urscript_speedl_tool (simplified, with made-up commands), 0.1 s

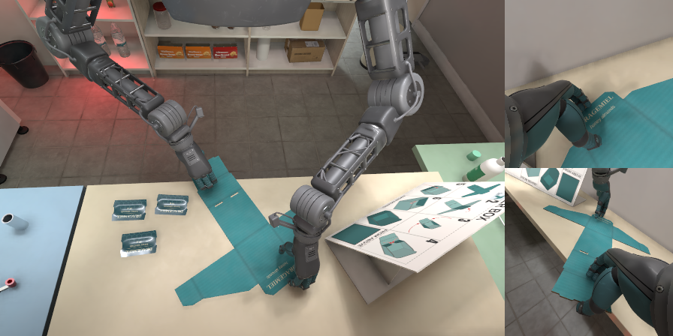R -95 721 411, 12 97 20, 50 12 -86, 54, tips 15 11 124, 21 80 125, 4 79 125, -12 80 121. L 141 722 135, -23 97 8, -33 -16 93, 61, tips 15 -9 124, 21 -84 126, 4 -86 125, -12 -85 121. Camera 745, 6 86 51, 100 -7 0

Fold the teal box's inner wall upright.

right: speedl(in_tool([0.005, 0.010, -0.020, 0.68, -0.04, 0.19]), a=5)
right: rq_move(151)
right: set_thumb([-0.001, 0.013, 0.000])
right: set_index([0.000, 0.000, 0.000])
right: set_middle([-0.006, 0.009, 0.012])
right: set_ring([0.000, 0.000, 0.000])
left: speedl(in_tool([0.000, 0.000, 0.000, 0.00, 0.00, 0.00]), a=5)
left: rq_move(99)
left: set_thumb([0.000, 0.000, 0.000])
left: set_index([0.000, 0.000, 0.000])
left: set_middle([0.000, 0.000, 0.000])
left: set_ring([0.000, 0.000, 0.000])
